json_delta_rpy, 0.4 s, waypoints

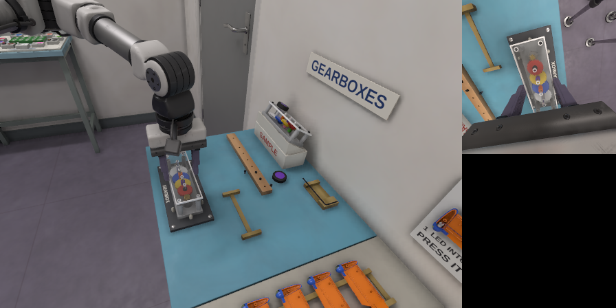R 544 -245 70, 0 0 -100, -75 66 0, 55. Base. Camera 241 -512 444, 70 33 -63, 47 -88 5

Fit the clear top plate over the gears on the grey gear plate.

{"arm": {"position": {"x": 0.1, "y": 0.2, "z": -9.1}, "grip": 0.47}}
